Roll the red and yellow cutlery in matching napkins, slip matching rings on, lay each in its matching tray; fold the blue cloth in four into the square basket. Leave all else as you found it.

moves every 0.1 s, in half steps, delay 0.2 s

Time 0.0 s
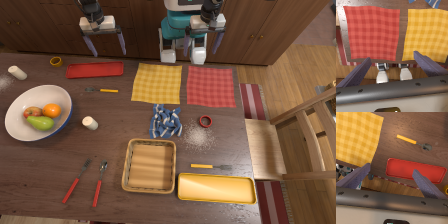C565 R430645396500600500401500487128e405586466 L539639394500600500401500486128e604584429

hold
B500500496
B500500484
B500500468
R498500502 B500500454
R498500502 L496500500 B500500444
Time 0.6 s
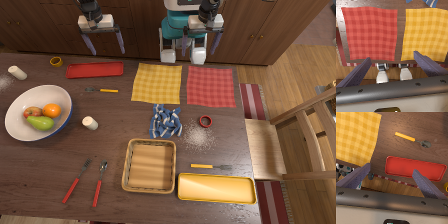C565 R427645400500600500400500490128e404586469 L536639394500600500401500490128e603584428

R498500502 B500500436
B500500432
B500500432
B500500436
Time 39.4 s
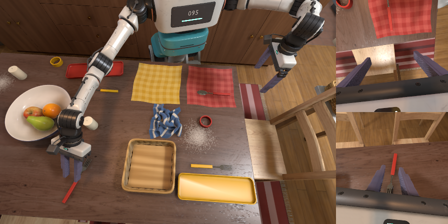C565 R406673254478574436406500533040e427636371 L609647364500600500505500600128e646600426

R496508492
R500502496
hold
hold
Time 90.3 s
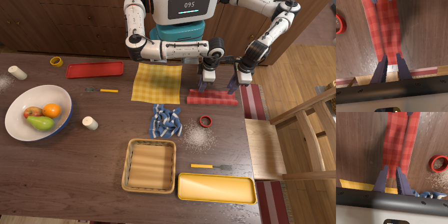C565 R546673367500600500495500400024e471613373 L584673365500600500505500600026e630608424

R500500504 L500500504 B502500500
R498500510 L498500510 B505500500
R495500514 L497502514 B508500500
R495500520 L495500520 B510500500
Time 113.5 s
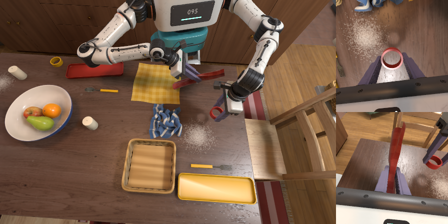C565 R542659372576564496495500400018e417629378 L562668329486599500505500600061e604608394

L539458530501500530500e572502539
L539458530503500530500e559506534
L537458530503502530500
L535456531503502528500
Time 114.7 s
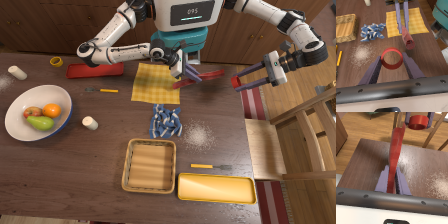C565 R542659372576564496495500400018e417629378 L577642356427568502504501600061e643617422

L488480552503500524500
L492486538501500516500
L495492522502502510500
L498498510
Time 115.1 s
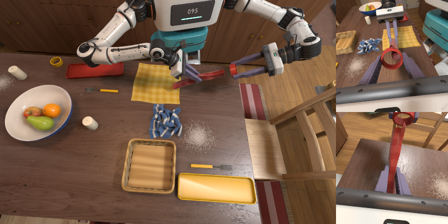C565 R542659372576564496495500400018e417629378 L574638369415553503504500600061e651622435

L500500504500500502500
hold
hold
hold
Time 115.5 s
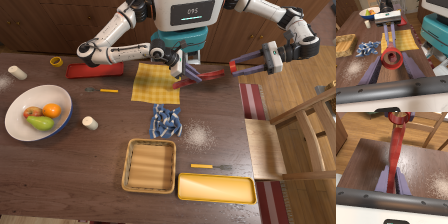C565 R542659372576564496495500400018e417629378 L574637371413550504504500600061e652623438

hold
L498500500500500498500
L498498498500500494500
L494498498499500486500
L492496498499500482500
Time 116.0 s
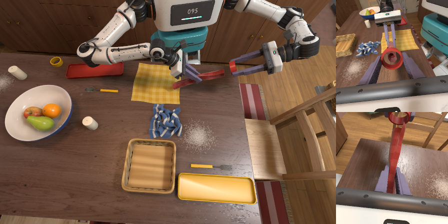C565 R542659372576564496495500400018e417629378 L574637371414551504504500600061e652623438

L492494498499500478500
L492494496499500476500
L492496498499500476500
L490498498499500478500
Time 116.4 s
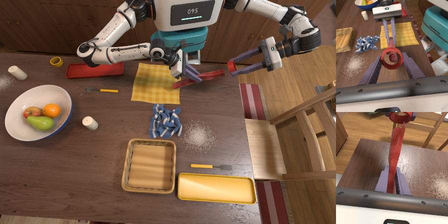C565 R542659372576564496495500400018e417629378 L572636370423563503504500600061e651619435

L490500498499500480500
L488502500499500484500e491476484
L488504500499500486500
L488506502498500488500
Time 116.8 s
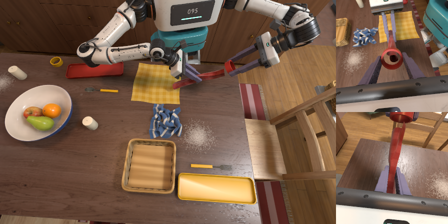C565 R542659372576564496495500400018e417629378 L570636370434575503505500600061e648614429

L488508502500500490500
L492508502500500492500
L496510500
L502512500500500498500
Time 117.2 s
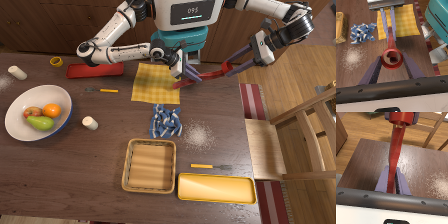C565 R542659372576564496495500400018e417628378 L567637370441581503505500600061e646611427

L506516500
L508516502
L508514502
L506512500
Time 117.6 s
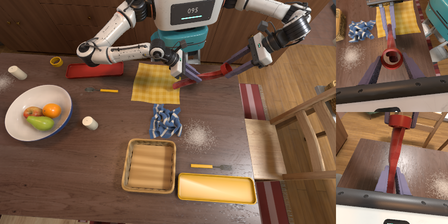C565 R542659372576564496495500400018e417628378 L568640370442582503505500600061e646611426

L504508500
L502504500
L502502500
hold
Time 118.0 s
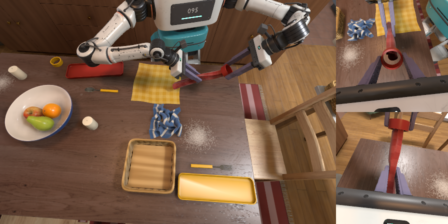C565 R542659372576564496495500400018e417628378 L569643370442582503505500600061e647613428

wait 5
L500500500500500502500
L498500502500500506500
L498502502500500512500
L498504500501500518500
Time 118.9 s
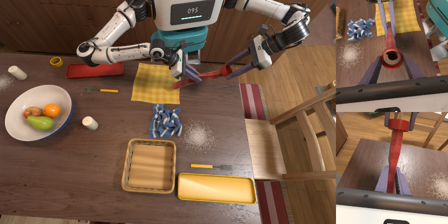C565 R542659372576564496495500400018e417628378 L569643370442581503505500600061e647613428

L496504500501500522500
L496504500501500524500
L494504500501500524500
L494504500501500524500
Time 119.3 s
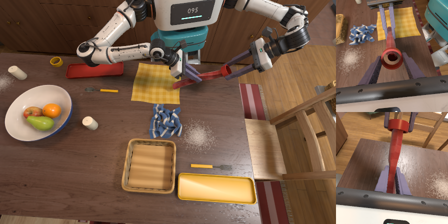C565 R542659372576564496495500400018e417628378 L569644370432573503505500600061e649617431

L492506502501500524500
L490506502501500522500e505518514
L486508501501500518500
L484508501499500514500
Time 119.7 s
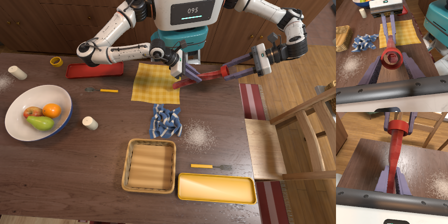C565 R542659372576564496495500400018e417628378 L567645371420559504505500600061e650623435

L480510501500500508500
L478510503
L478508503
L482508501500500500500
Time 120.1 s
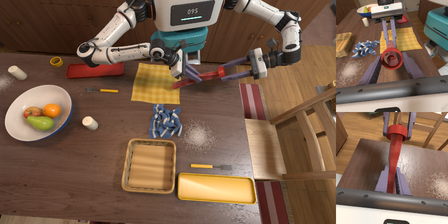C565 R542659372576564496495500400018e417629378 L564647371414550504505500600061e650627436

L488506500
L492504502
L496502502
hold
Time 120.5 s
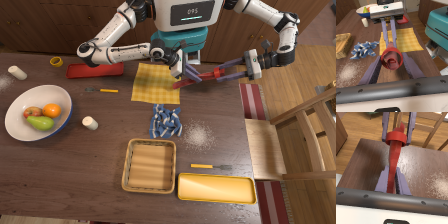C565 R542659372576564496495500400018e417629378 L560648371414550504505500600061e650628435

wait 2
L496502500
L492504500
L484506501
L478508501
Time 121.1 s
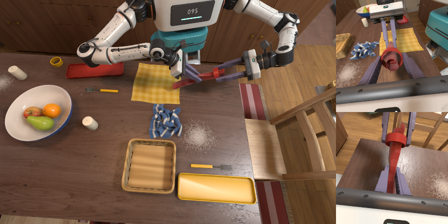C565 R542659372576564496495500400018e417629378 L559649371414550504505500600061e650628435

L474512501
L470512501
L470512501
L472512501
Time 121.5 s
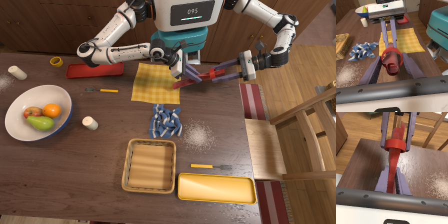C565 R542659372576564496495500400018e417629378 L554651371414550504505500600061e649629433

L476510501
L478510503e496500494
L480508501e496496492
L484506499
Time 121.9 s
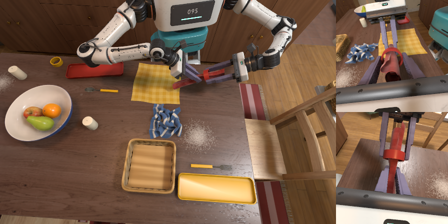C565 R542659372576564496495500400018e417629378 L548653372414550504505500600061e647631431

L490504500
L494502502
hold
hold
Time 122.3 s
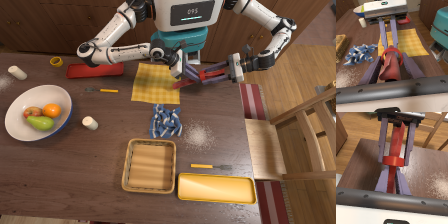C565 R542659372576564496495500400018e417629378 L544655372414550504505500600061e646631430

hold
L504504500
L506508500
L504506498
hold
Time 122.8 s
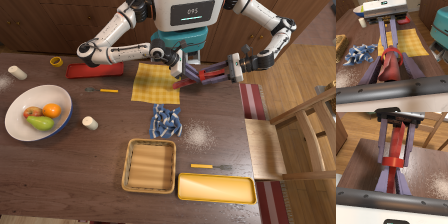C565 R542659372576564496495500400018e417629378 L544655372414550504505500600061e646631430

hold
hold
L500500500500500500529
hold
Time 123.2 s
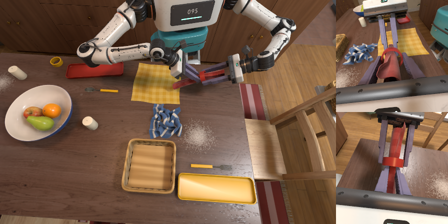C565 R542659372576564496495500400018e417629378 L545656372414550504505500600061e646631430

hold
hold
hold
hold
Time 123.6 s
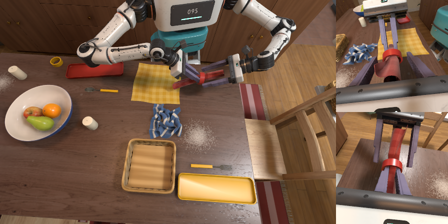C565 R542659372576564496495500400018e417629378 L545656372414550504505500600090e646631430

hold
hold
L506496500
L516492501
L532482499
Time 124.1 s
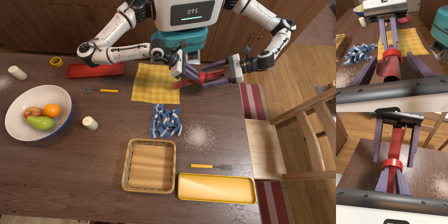C565 R542659372576564496495500400018e417629378 L545656372414550504505500600090e646631430

L544474498
L554468496
R496498502500500502500 L558466496
R490498504502500506500 L560464494500500496500
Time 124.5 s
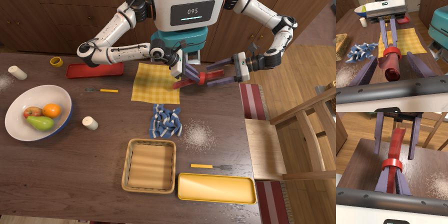C565 R542659372576564496495500400018e417629378 L551652372414550504504500600090e648630433

R482496505502500512500 L560464492500500494500e508472506
R476494509499500516500 L558464490500500492500e506470502
R473492513501498518500 L557468486500500488494e502470496
R474494511501498518500 L551478482501498482500
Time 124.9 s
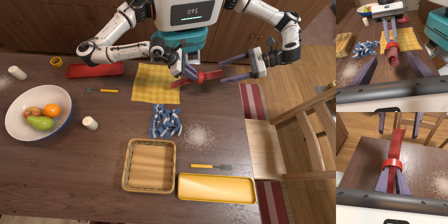C565 R540658373573568497495500400018e417627377 L565644370415552504504500600090e650625436

R476496509499496516500 L543490478501496480500
R480496509500494512500 L539502474501492476500
R482496509502494510500 L537508471501490474500
R484498509502494508500 L533510471503490474494
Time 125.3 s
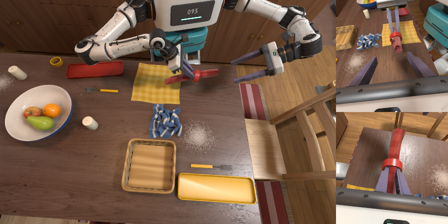C565 R534657375564577498497499400018e418622376 L576639366422562503503499600090e650619434

R484498507500492508500 L533512471503490472500
R484498505500494508500 L535512471501490472494
R484498507500494508500 L535510471501490474500
R484498507500494508500 L535510471503490472494
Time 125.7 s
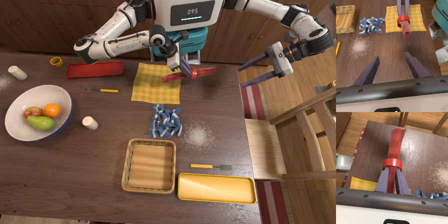C565 R530657377558582501502500400018e418620375 L584641360436577499495498600078e648614429

R484498507500492508500 L535510471503490472500
R484498507500492508500 L535510471501490474494
R486498507500494508500 L535508473501492474500
R486498507500494506500 L533508475501492474494
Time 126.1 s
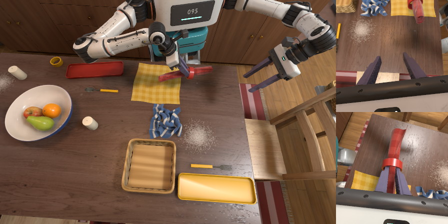C565 R526656379552585504507500400018e419619375 L592644354453588496487497599066e644609424

R486498505500494506500 L527506477501492478500e485474485
R492498504 L521504485501494484494e488484488
R496500502500498502500 L514502491500496490500e492494492
L504504496500500496494e496494496
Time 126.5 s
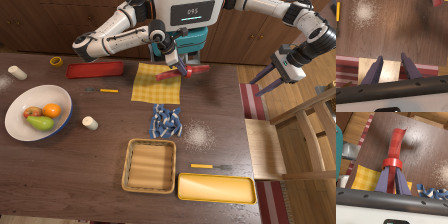C565 R523656380548588506512500401018e419617375 L599645348471595495480499598054e641604420

L500500500e500498500
L500500500500500500494
hold
L500500500500500500494
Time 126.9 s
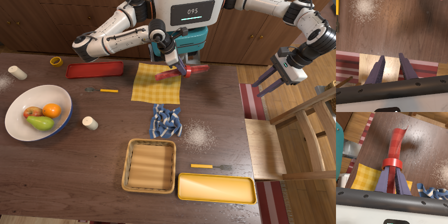C565 R523656380547588506513500401018e419617375 L601646347475597494479500598042e640603419

B500500499
B500500497
B500500495
B500500493
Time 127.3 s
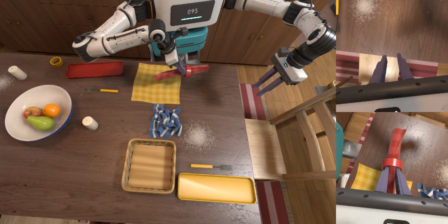C565 R523656380547588506513500401018e419617375 L601646347475597495479500598030e640603419

B500500492
B500500490
B500500489
B500500487
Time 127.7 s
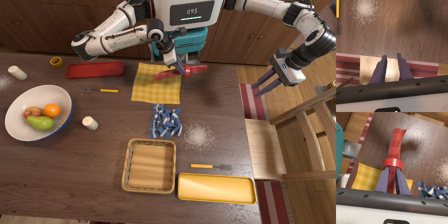C565 R521656380547588505511500401018e417617377 L599646345475597495481500598030e639603416

B500500486
B500500485
B500500484
B500500483
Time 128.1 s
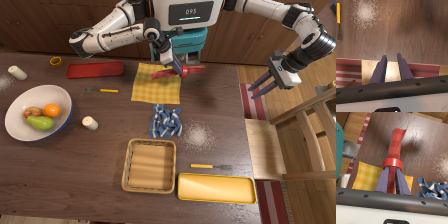C565 R518656380547588503507500400018e414617381 L594646342475597496485500599030e637603411

B500500483
B500500484
B500500484
B500500484
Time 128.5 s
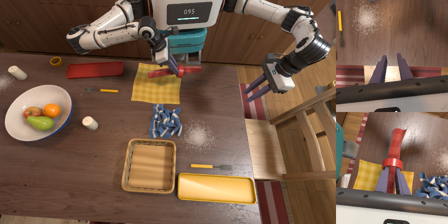C565 R513656380547588501502500400018e409617386 L587646338475597497490500599030e634603405

B500500484
B500500485
B500500486
B500500487
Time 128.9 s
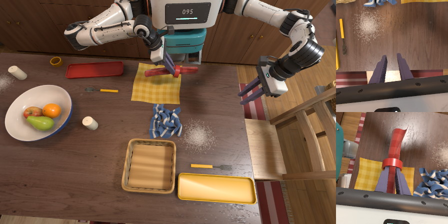C565 R509656381547588499497500400018e406617392 L581646335474597499495500600030e631603400

B500500489
B500500491
B500500492
B500500494
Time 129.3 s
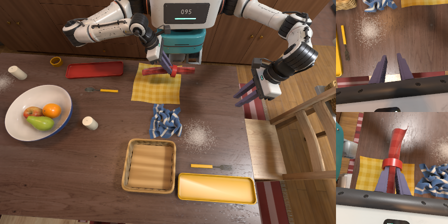C565 R506656381547588497493500400018e403617397 L576646333474597500499500600030e628603395

B500500496
B500500498
B500500499
B500500498
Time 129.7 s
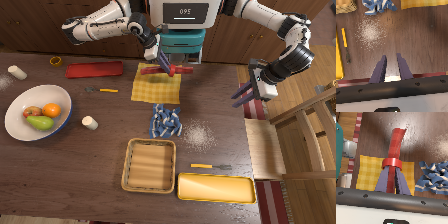C565 R504656382547588496491500400018e401617399 L573646332474597500501500600030e626603393

B500500496
B500500494
B500500493
B500500491
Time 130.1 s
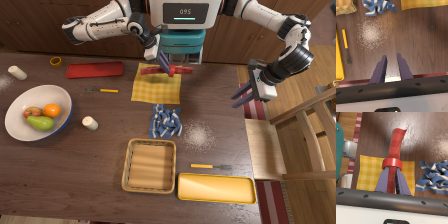C565 R503656382547588495490500400018e401617400 L572646331474597500502500600030e626603392

B500500489
B500500488
B500500486
B500500485
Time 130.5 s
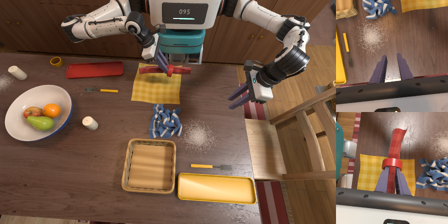C565 R501656382547588494487500401018e399617403 L568646330474597501504500600030e624603390

B500500485
B500500484
B500500483
B500500483
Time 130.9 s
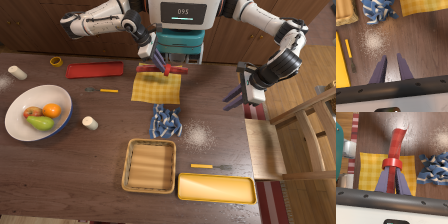C565 R497656383546588492483500401018e397617408 L562646328475597502509500600030e620603385

B500500484
B500500484
B500500484
B500500485
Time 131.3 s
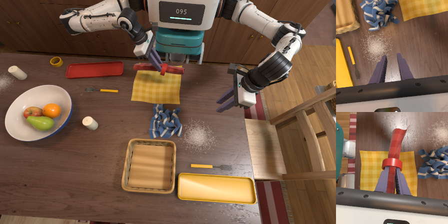C565 R493656384546588490478500403018e394617415 L555646326475597504514500599030e616603380

B500500486
B500500487
B500500488
B500500490
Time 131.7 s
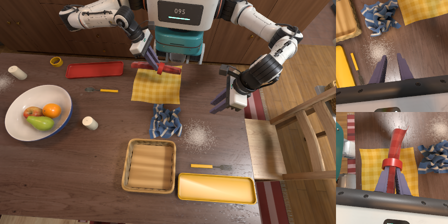C565 R489656386545588487473500404018e391617421 L548646324475597505519500598030e612603375

B500500492
B500500493
B500500495
hold
